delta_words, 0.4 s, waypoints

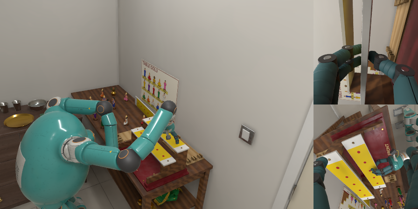R 75 743 1033, -3 98 22, -98 1 -20, 126, tips 0 -75 145, 12 75 146, -12 74 146. L -3 921 1246, 85 -8 52, 7 100 5, 4, tips 0 11 145, 12 -10 147, -12 -10 146. Base. Camera 1907, 2 45 89, 100 -5 0

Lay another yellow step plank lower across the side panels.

R right 0t500499500i500500500m500500500 L right 0 open 15t500510500i500489499m500490499 B500500500
